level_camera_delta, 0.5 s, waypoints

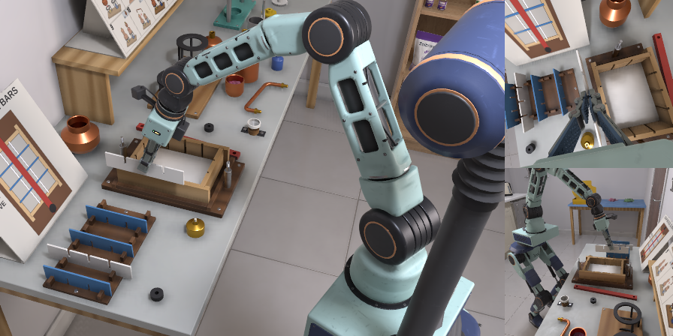R -198 913 1022, -35 93 10, 27 -1 96, 3. Base. Camera 1807, 4 67 74, 100 -6 0

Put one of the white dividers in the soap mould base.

R564511619501500501497
